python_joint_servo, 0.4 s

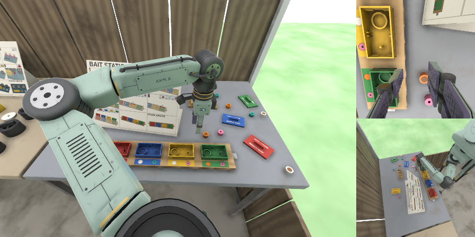R joints -40 106 77 120 -111 -93 19, 589 -157 102, 0 1 -100, 98 -21 0, 40. Torso joints 612. Base. Camera 235 -14 523, 69 -12 -72, -17 -98 0
arm.servo_j([-0.697, 1.857, 1.346, 2.100, -1.933, -1.619, 0.340])
arm.gripper.move(0.040)
torso.move(0.612)
base.move(0.000, 0.000, 0.000)

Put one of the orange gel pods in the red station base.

arm.servo_j([-0.542, 1.839, 1.432, 2.027, -1.869, -1.569, 0.270])
